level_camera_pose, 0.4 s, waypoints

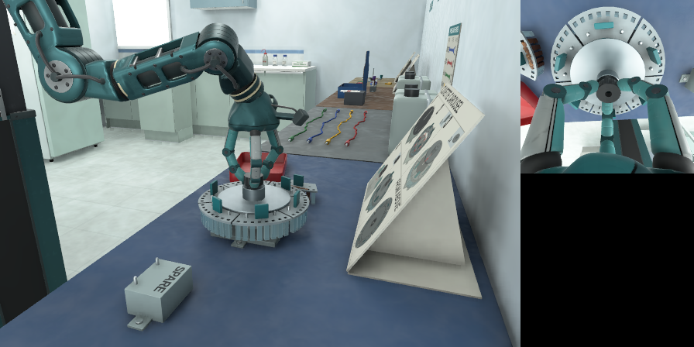R -14 242 689, -1 100 0, -81 -1 -59, 31, tips 0 -23 150, 23 13 152, -19 11 151. Camera 350, 0 33 95, 100 0 0
R496561422499600500419499441031t500500500i500500500m500500500

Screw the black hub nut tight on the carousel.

R496560422500600499401500483034t500498501i502502500m498502501
